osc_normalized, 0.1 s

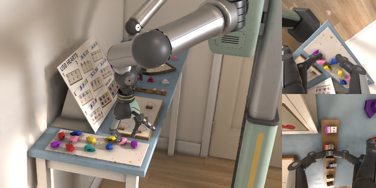R 462 -268 811, 1 -9 -100, 7 -99 9, 17, tips 0 -19 128, 23 97 134, 0 16 130, -23 92 138. L 358 297 894, -4 -3 -100, 70 71 -5, 34, tips 0 27 145, 23 -101 131, 0 -25 147, -23 -100 132. Base. Camera 77 1500 1669, 17 -88 -44, -97 -22 5

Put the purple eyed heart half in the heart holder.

[0.000, 0.000, 0.000, 0.000, 0.000, 0.000, 0.69, 0.000, -0.006, -0.005, 0.000, 0.000, 0.000, 0.000, 0.007, 0.002, 0.000, 0.000, 0.000, 0.000, 0.000, 0.000, 0.000, 0.000, 0.000, 0.46, 0.000, 0.000, 0.000, 0.000, 0.000, 0.000, 0.000, 0.000, 0.000, 0.000, 0.000, 0.000, 0.000, 0.000, 0.000]
